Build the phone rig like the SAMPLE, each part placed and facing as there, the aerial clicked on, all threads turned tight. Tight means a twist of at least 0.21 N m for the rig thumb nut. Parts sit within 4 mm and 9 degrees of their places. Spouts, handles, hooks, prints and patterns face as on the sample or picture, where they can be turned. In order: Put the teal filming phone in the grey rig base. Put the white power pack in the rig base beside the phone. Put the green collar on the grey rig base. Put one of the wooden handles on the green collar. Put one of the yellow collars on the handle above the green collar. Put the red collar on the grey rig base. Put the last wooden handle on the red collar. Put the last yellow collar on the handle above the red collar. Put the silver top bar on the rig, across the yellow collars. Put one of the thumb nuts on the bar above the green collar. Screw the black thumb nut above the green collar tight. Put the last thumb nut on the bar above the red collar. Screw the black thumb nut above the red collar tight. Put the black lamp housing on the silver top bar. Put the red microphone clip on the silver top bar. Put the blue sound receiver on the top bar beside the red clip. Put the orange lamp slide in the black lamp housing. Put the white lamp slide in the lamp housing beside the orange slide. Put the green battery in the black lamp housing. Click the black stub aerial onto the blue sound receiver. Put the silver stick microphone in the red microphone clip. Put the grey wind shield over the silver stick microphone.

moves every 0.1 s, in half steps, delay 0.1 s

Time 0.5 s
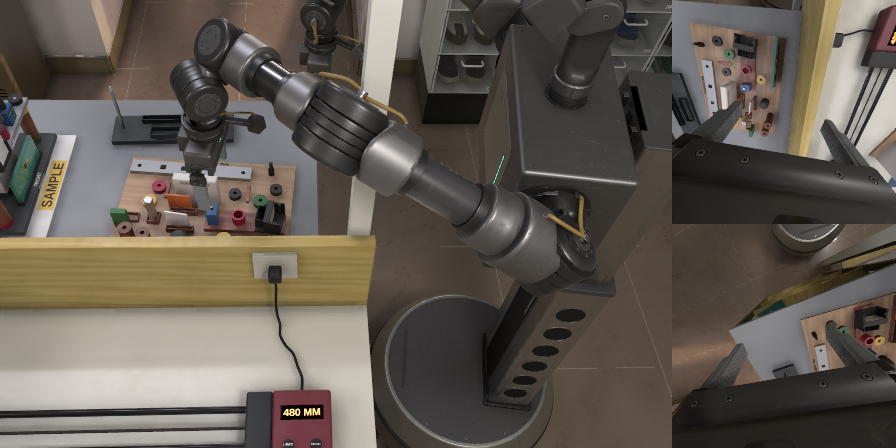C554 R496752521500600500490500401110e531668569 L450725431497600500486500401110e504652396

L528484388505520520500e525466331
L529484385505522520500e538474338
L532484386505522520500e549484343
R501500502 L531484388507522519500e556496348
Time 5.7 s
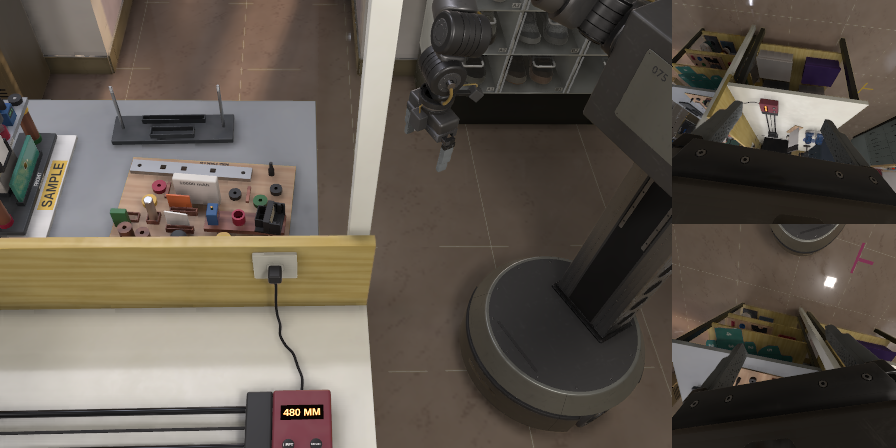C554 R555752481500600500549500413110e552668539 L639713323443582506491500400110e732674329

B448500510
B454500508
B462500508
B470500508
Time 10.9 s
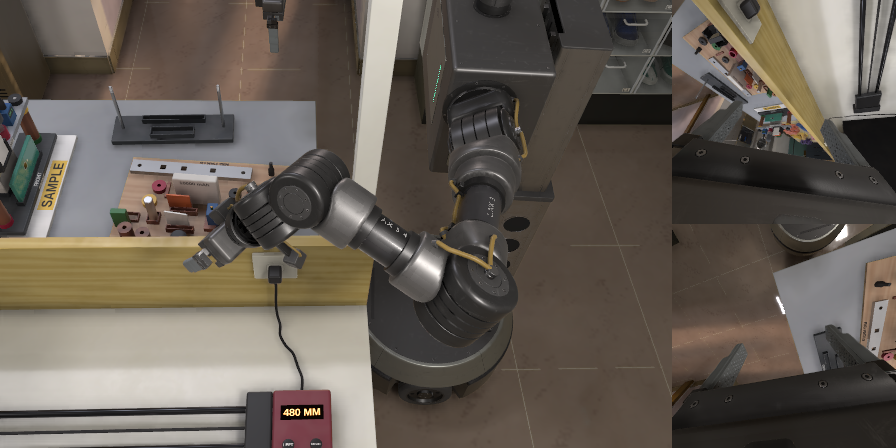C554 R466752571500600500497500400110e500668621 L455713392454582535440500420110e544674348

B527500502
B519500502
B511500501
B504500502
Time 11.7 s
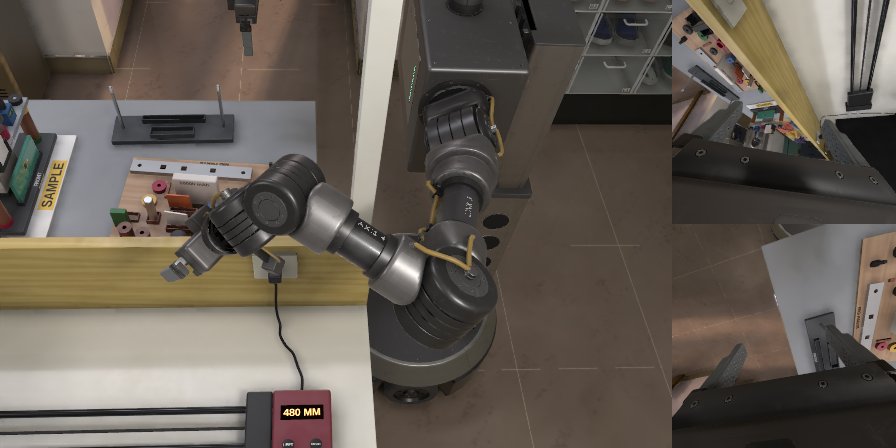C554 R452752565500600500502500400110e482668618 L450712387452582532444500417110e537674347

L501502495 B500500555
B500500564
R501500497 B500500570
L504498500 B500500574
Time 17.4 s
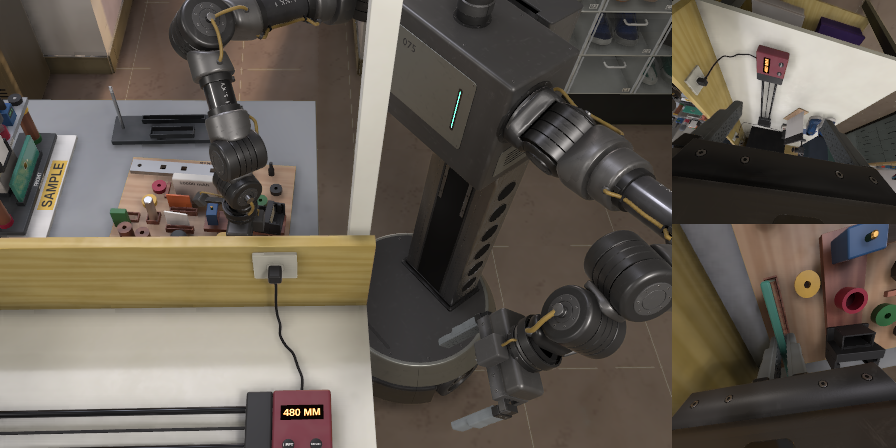C554 R458793442500600500503500600009e443685488 L545713335443582497506500400110e640674357

R494422510500510500500
R488398526500522500500
R472400551500544500500e479428571
R457416577500564500500e469442593
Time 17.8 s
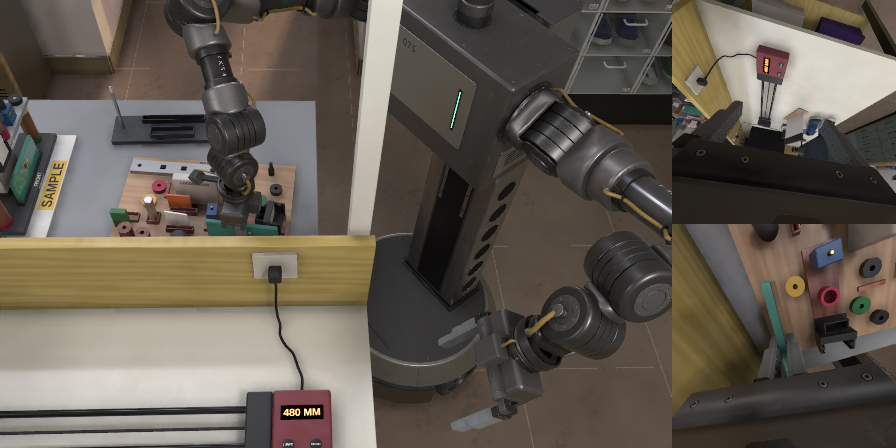C554 R457777445500600500514500599009e441676493 L545713335443582497506500400110e640674357

R450444592500576500500e462466604
R446466597500580500500e462484609
R447484599500582500500e467496606
R448492596500582500500e472502605
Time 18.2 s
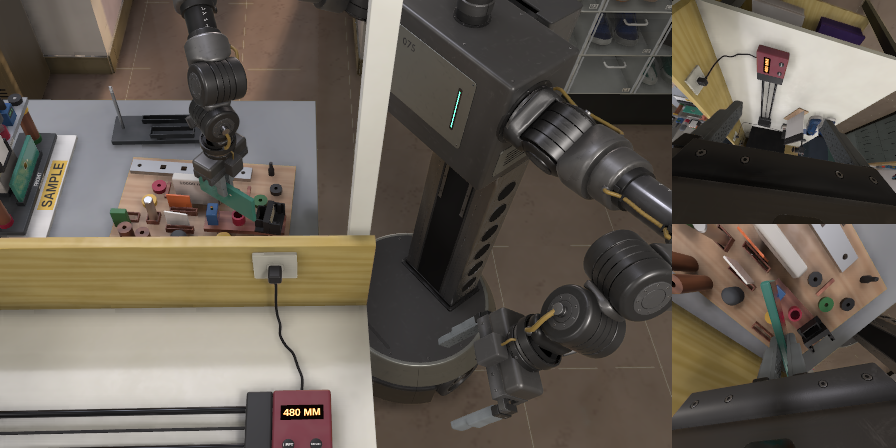C554 R447767463500600500562500578009e434668513 L544713335443582497506500400110e640674357

R450494595500582500500e476506605
R450496595500580500500e483510604
R448496596500580500500e490510604
R449496598502582499500e495512605
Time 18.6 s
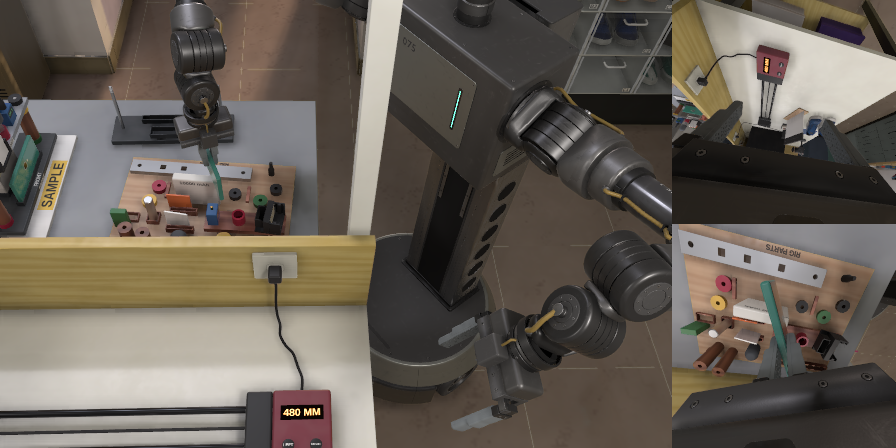C554 R436767483500600500595500532009e430669534 L544713335443582497506500400110e640674357

R450494595500582500500e501512604
R450494595500580500500e507514601
R450494595500580500500e512516598
R449496598500582500500e516518593
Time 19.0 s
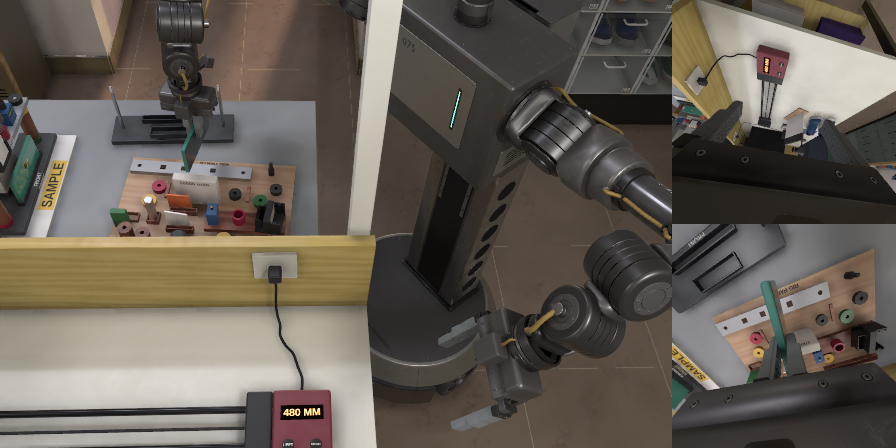C554 R426766502500600500597500475009e430672556 L544713335443582497506500400110e640674357

R448496596500582500500e520520588
R450496595500580500500e522520580
R450500595500580500500
R450508595501580502500
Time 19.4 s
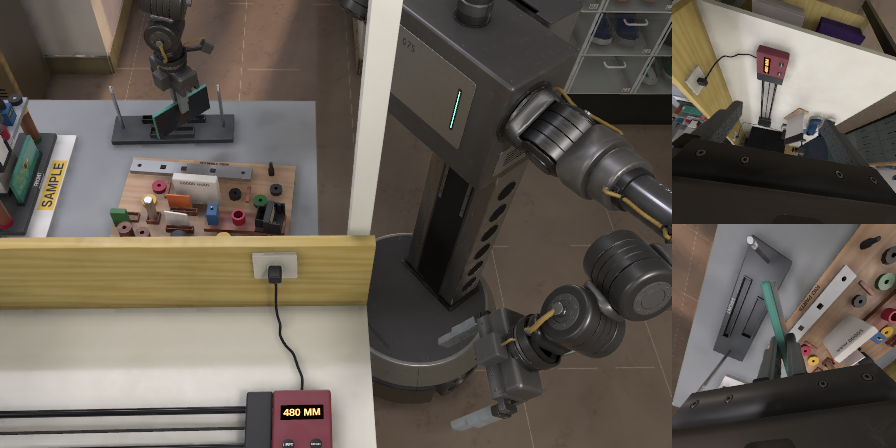C554 R415766522500600499568499426009e433676574 L544713335443582497506500400110e640674357

R449526593503580501500
R451544590502576499500
R462564569500558500500
R474574546501538502500
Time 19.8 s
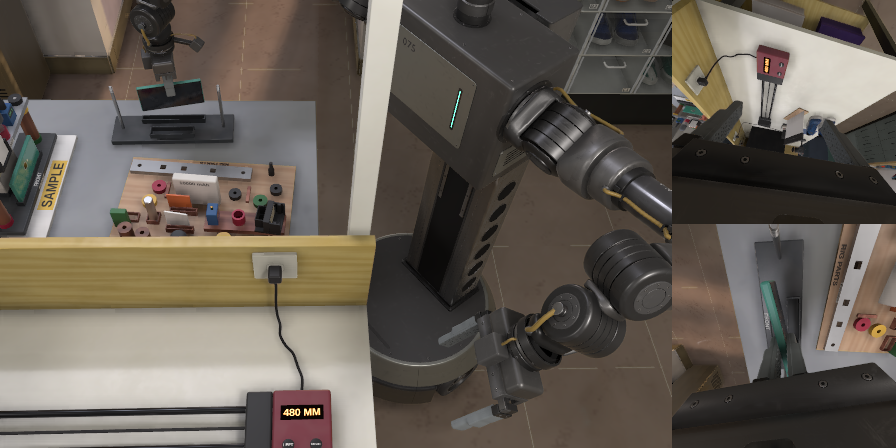C554 R405773541501600500519500402009e437683587 L544713335443582497506500400110e640674357

R489564521501518502500e497538502
R497544507500508500500e498534504
R502520499
hold
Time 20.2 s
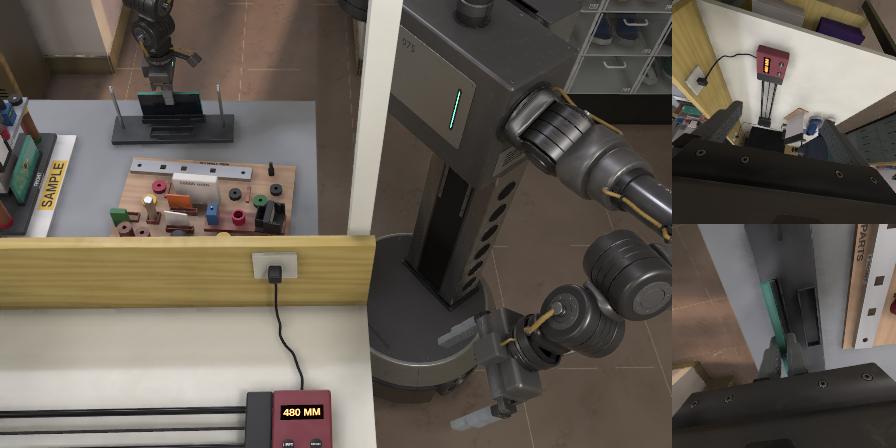C554 R403785545501600500506500400009e437691589 L544713335443582497506500400110e640674357

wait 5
R502496499
hold
hold
hold
hold
R501500497501500502500
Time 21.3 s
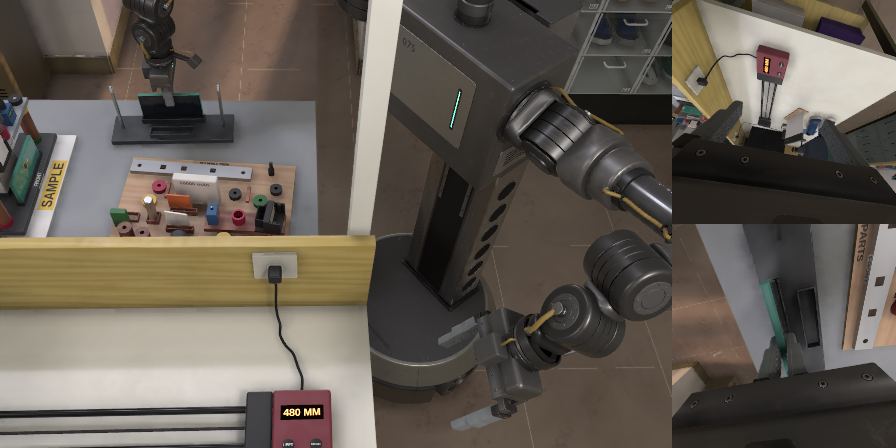C554 R403785545500600500506500400009e437692589 L544713335443582497506500400110e640674357

R501502497
R502506499
R500506500
R500508500
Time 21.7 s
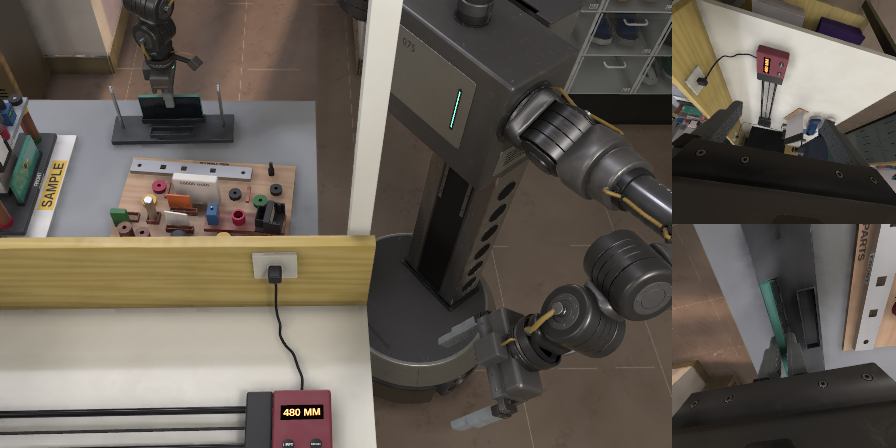C554 R403786544500600500506500400009e437692588 L544713335443582497506500400110e640674357

R500508500
R503508501
R503506501
R500506500e500514504
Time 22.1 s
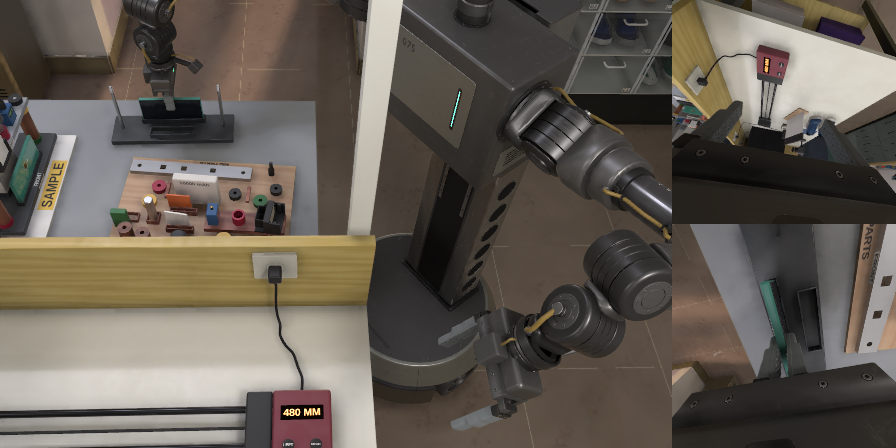C554 R403789545500600500506500400009e437693588 L544713335443582497506500400110e640674357

R500504500
hold
R502498499
hold
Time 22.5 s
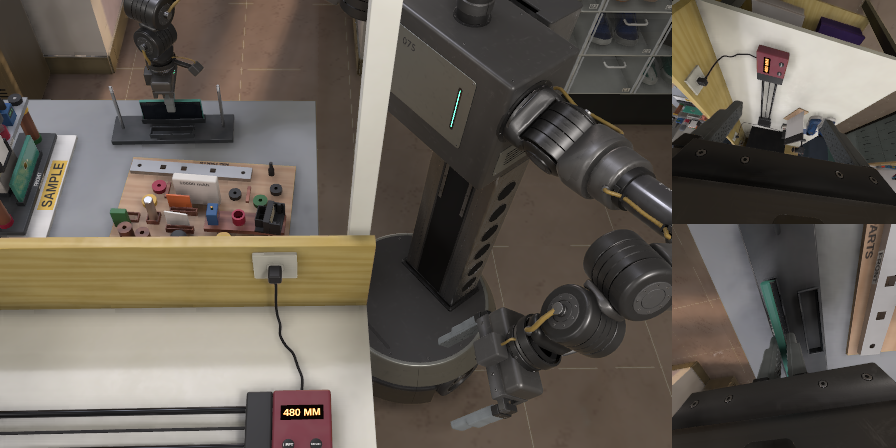C554 R403790545500600500506500400009e437695588 L544713335443582497506500400110e640674357

hold
R500500500498500501510
hold
hold
hold
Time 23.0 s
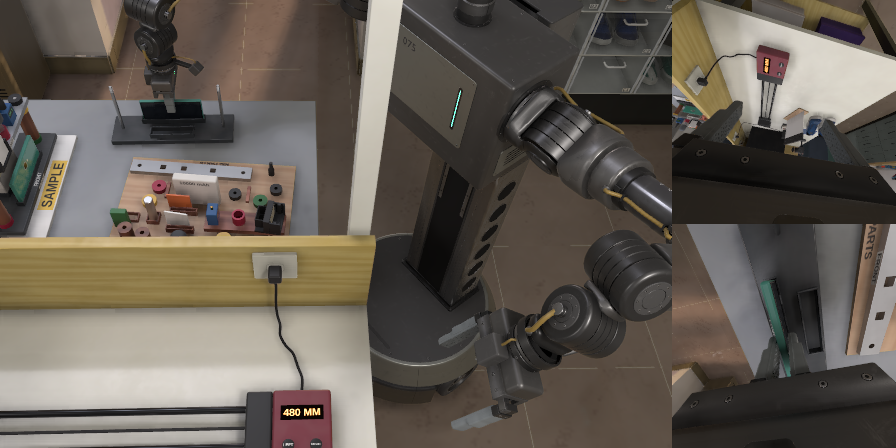C554 R403790545500600500506500400019e437695588 L545713335443582497506500400110e640674357

hold
hold
R500486500
R500460500
R502440496500494500500
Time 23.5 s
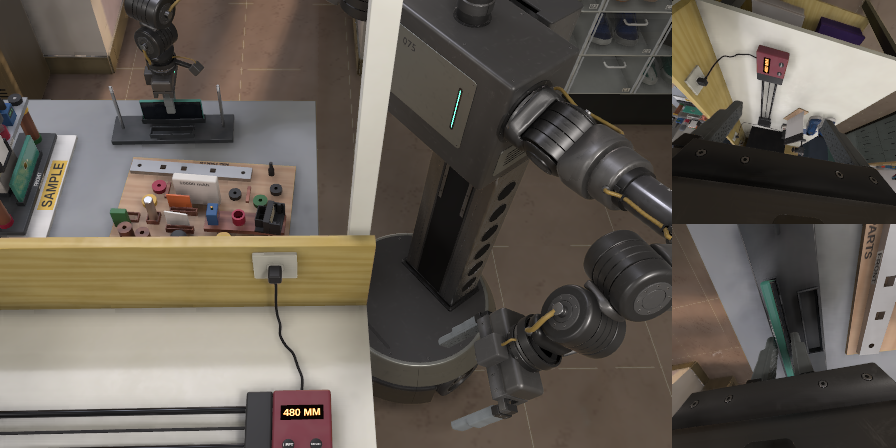C554 R403790545499600500506500400019e437695588 L544713335443582497506500400110e640674357

R506436490502486499500
R510444478502468499517
R515456459500444500500
R519470447500428500500e487476470
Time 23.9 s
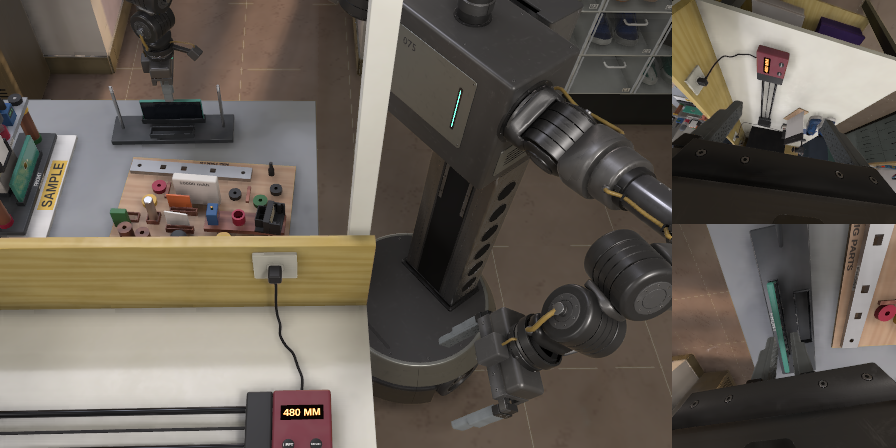C554 R404778542500600500517500401022e438691589 L545713335443582497506500400110e640674357

R524480442500420500500e484476461
R522488443500420500500
R524492442500418500500
R522494443500420500500
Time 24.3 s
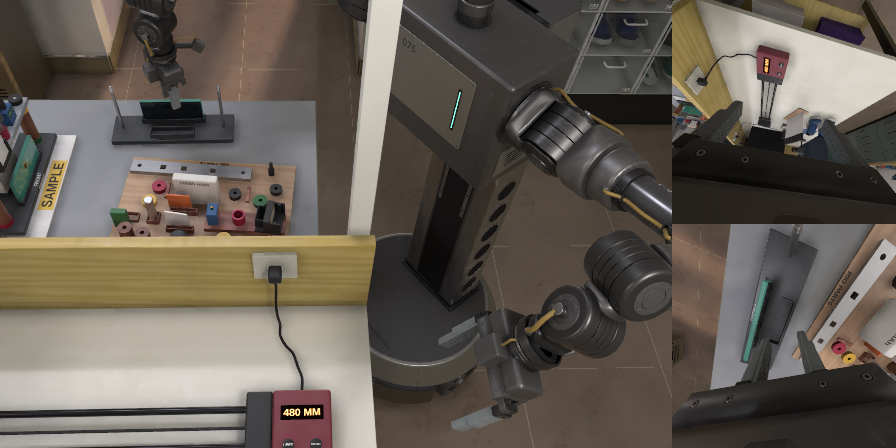C554 R408773531499600500565500424036e435687583 L545713335443582497506500400110e640674357

R522494440500420500500
R522494440500420500500e485478451
R524494442500420500500e485482448
R522494443500420500500e486486450
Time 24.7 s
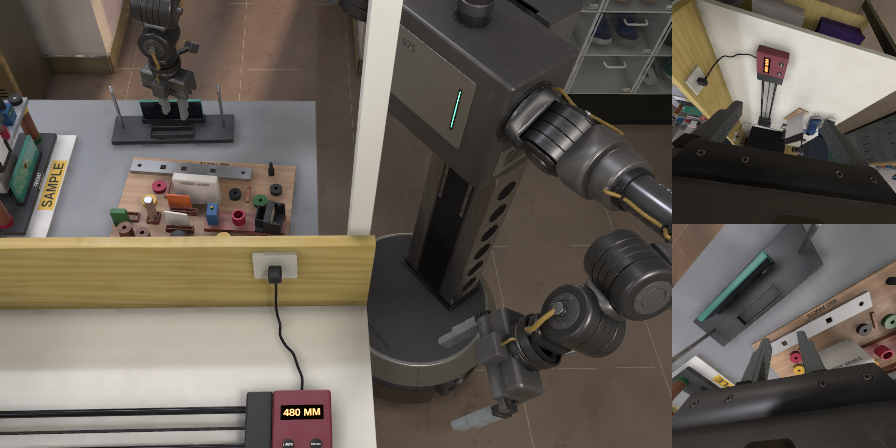C554 R413772519499600500596500471036e431684574 L544713335443582497506500400110e640674357

R523494445500420500500e488486449
R522494443500418500500
R522494443500418500500
R524494442500420500500
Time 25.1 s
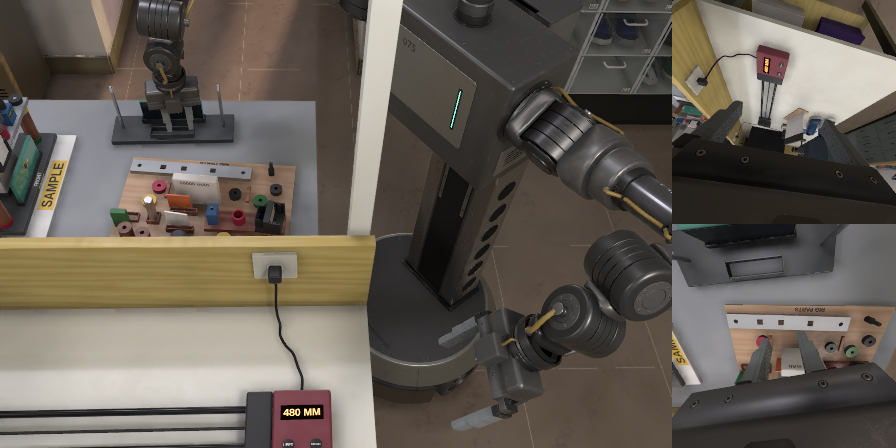C554 R417771508500600500596501527036e429681563 L545713335443582497506500400110e640674357

R522494440500420500500
R524496442500420500500e496482439
R522498443500420500500
R522504443500420500500
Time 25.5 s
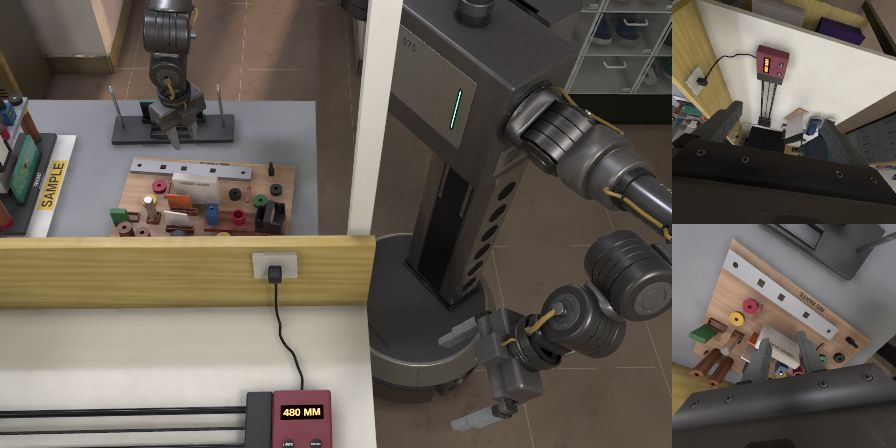C554 R422770496500600500566500575036e427678552 L545713335443582497506500400110e640674357

R522512443500420500500
R520522451500432500500
R513530467500452500500
R506528483500474500500
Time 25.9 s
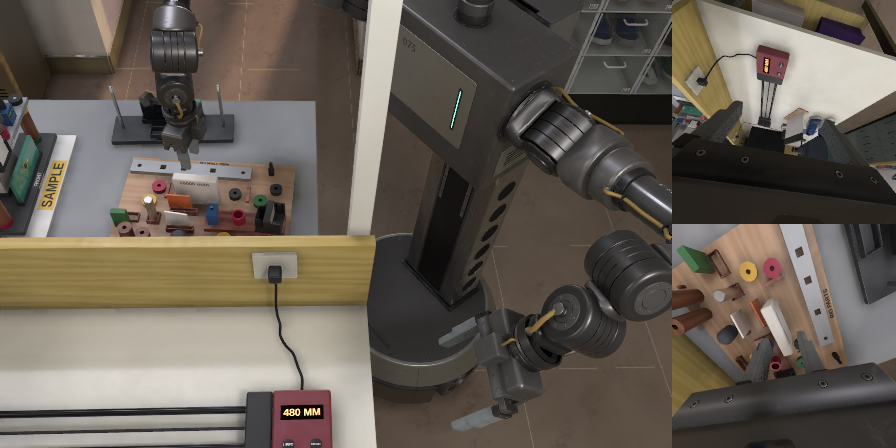C554 R426772484500600500518500598036e427678540 L545713335443582497506500400110e640674357

R503516493
hold
hold
hold
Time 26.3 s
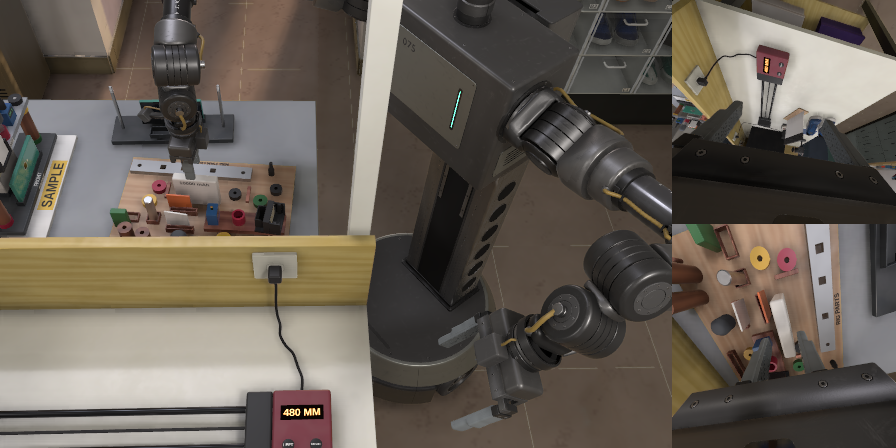C554 R427776482500600500507500600036e427680537 L544713335443582497506500400110e640674357

hold
hold
R498500501
R498500504
hold
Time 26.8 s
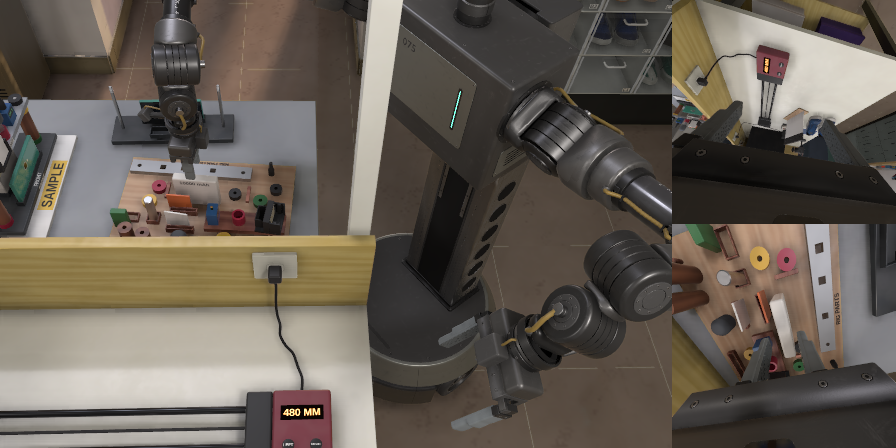C554 R427775482500600500507500600036e427680537 L545713335443582497506500400110e640674357

hold
hold
R502520499
R501542497e497520490
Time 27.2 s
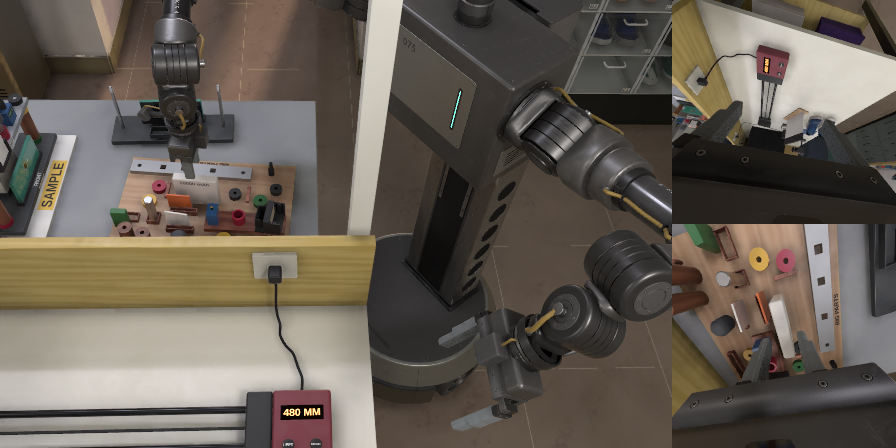C554 R426776482500600500507500600036e427680537 L545713335443582497506500400110e640674357

R499556498e496528489
R499552498
R500546500
R500532500498498501476
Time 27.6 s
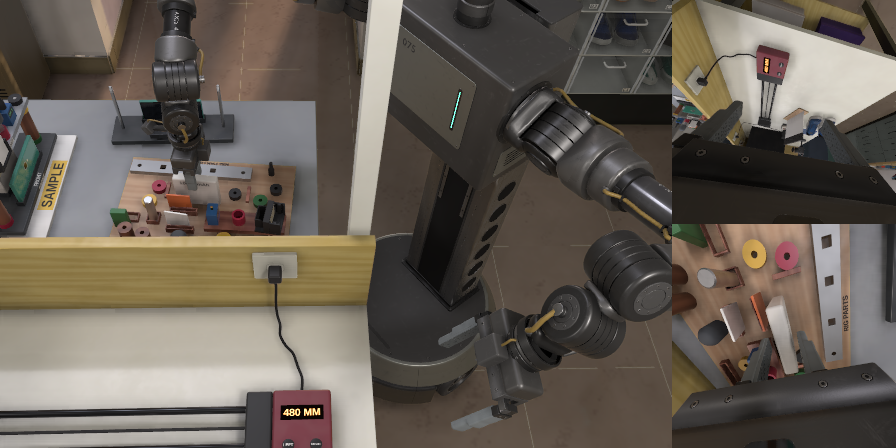C554 R427786482500600500507500600036e426685535 L544713335443582497506500400110e640674357

R500516500
R501506502500500500500
hold
hold
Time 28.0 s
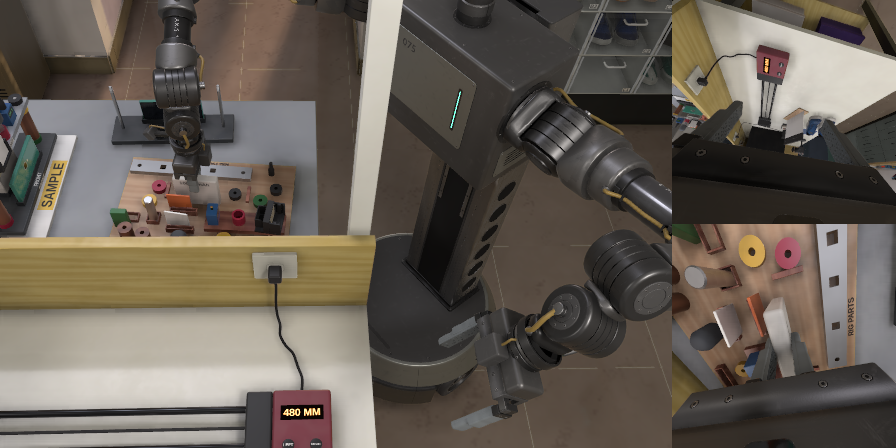C554 R427789482500600500507500600020e425688534 L545713335443582497506500400110e640674357

R500500500
R500498500
R500482500
R499464503
R491450520500498500500
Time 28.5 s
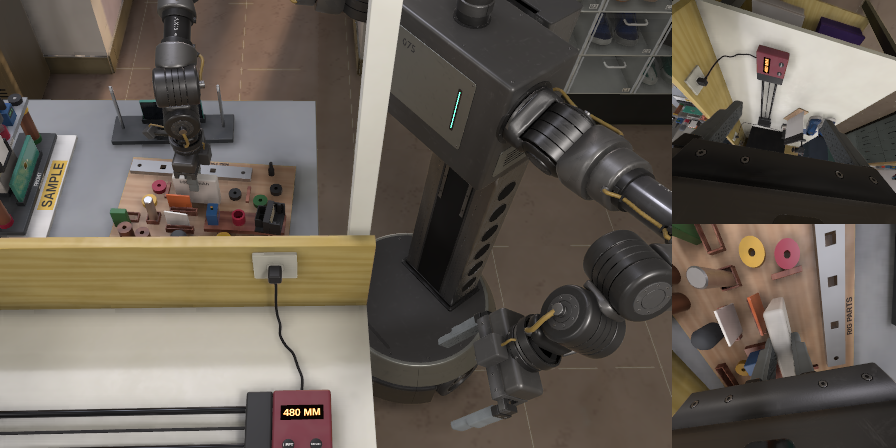C554 R426788482500600500507500600021e426688534 L544713335443582497506500400110e640674357

R480446545500496500500
R465454579500494500500
R453464605499492498500e509478604
R446476621499492498500e514488613
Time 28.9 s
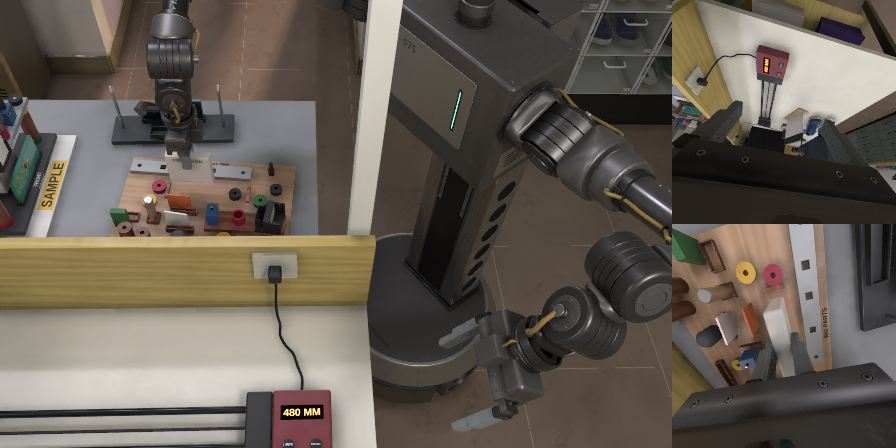C554 R422778493500600500504500600021e426682544 L545713335443582497506500400110e640674357

R445484619498492501500e519496610
R447492618501492502500e522504599
R447498615501490502500e525510592
R451510606500492500500e523524582
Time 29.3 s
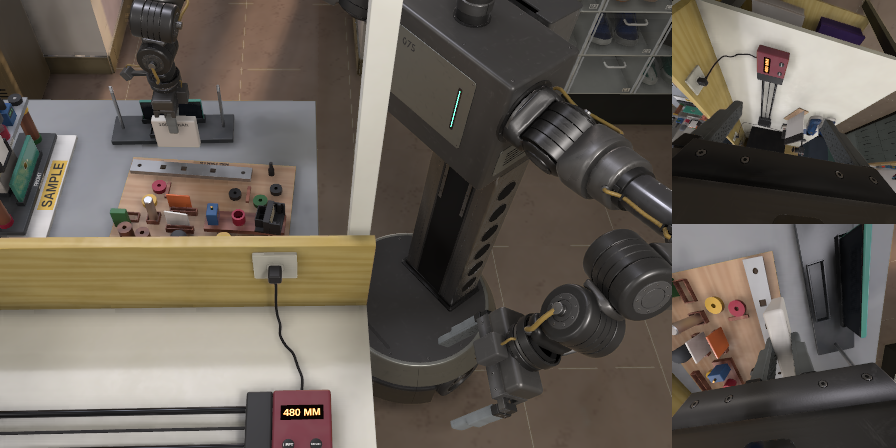C554 R410776517500600500497500600021e430681567 L544713335443582497506500400110e640674357

R461520586500494500500e517534560
R475528557
R489528528
R497518507501498502500
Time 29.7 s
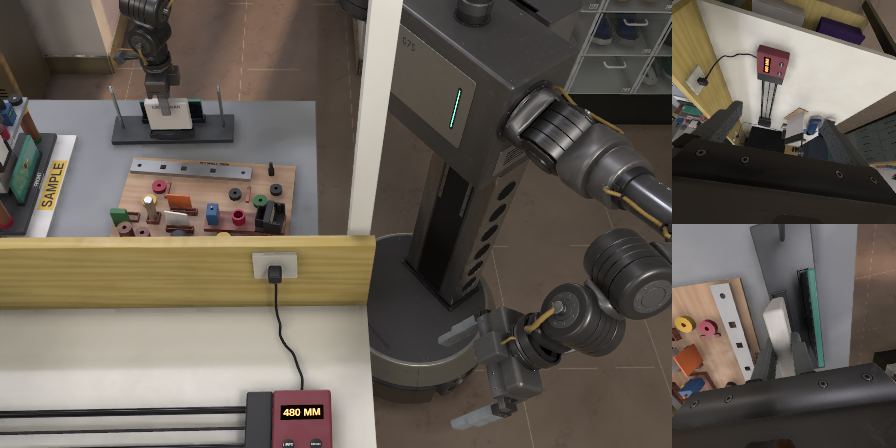C554 R404780533500600499494501600021e433686580 L544712336443582497506500400110e640674357

hold
hold
hold
hold
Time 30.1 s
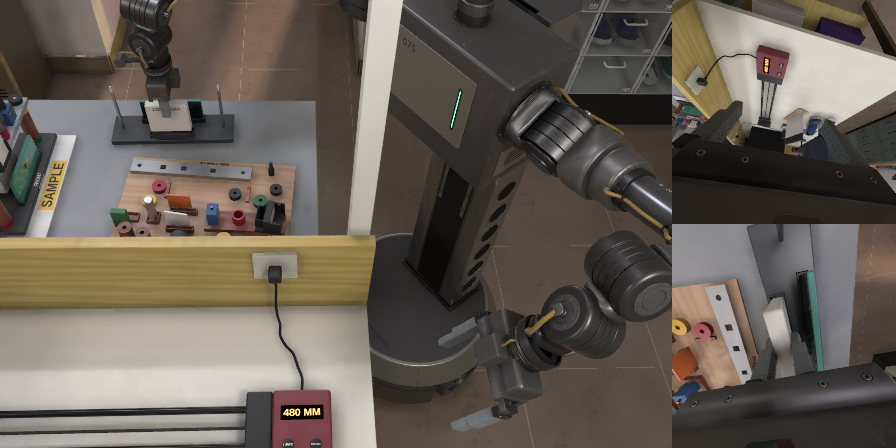C554 R403782533499600500493500600021e433688580 L545713335443582497506500400110e640674357

hold
R499500498
R499502498
R500506500
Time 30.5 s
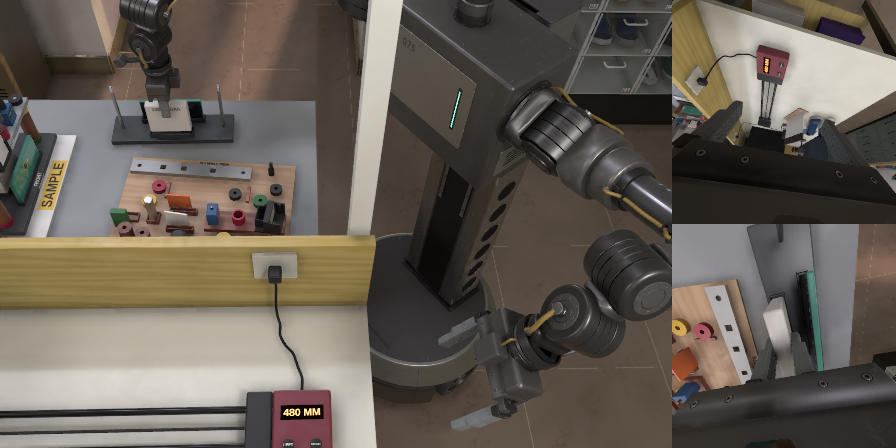C554 R403782533500600500493500600021e433688580 L544713335443582497506500400110e640674357

R500508500e499516503
R500510500
R501510502
R501508502
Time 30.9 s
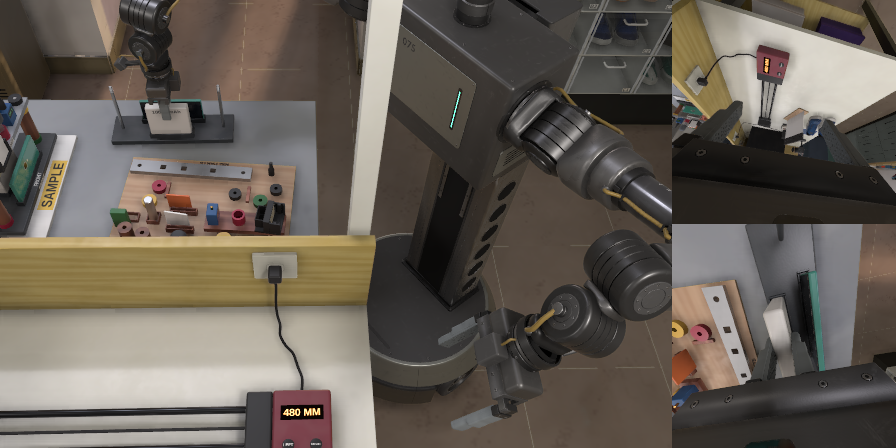C554 R403785533500600500493500600021e433690580 L544713335443582497506500400110e640674357

R502508499
R502508499
R500506500
R500502500
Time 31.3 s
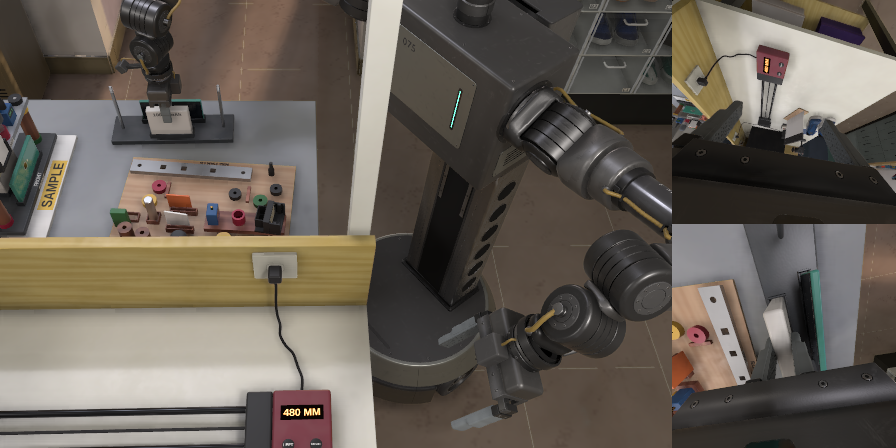C554 R403787533500600500493500600021e433691580 L544713335443582497506500400110e640674357

hold
hold
R500502500500498500510
hold
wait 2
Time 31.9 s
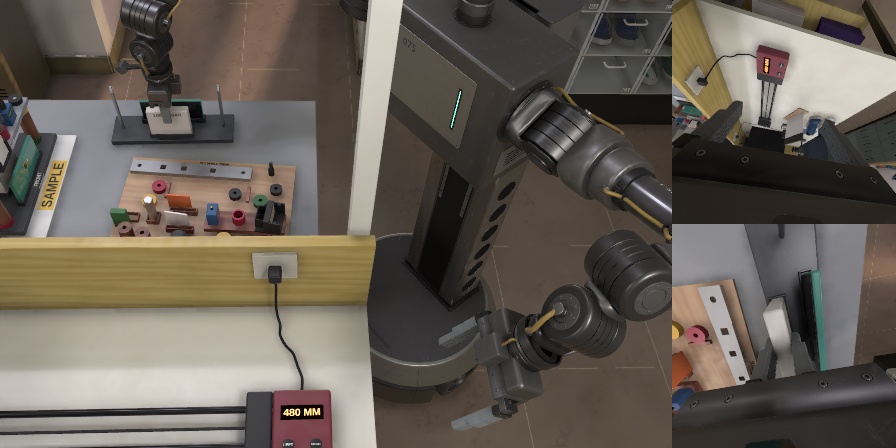C554 R403787533500600500492500600025e433691579 L545713335443582497506500400110e640674357

hold
hold
R501484502
R501460502
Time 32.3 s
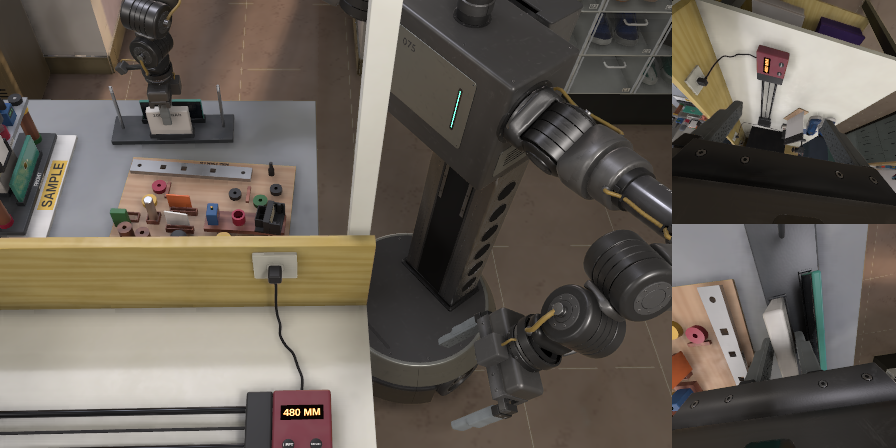C554 R403787533500600500492500600031e433691579 L545713335443582497506500400110e640674357

R503442498498498501500
R508440493499494503500
R519450482500478504510
R537468464498456508500
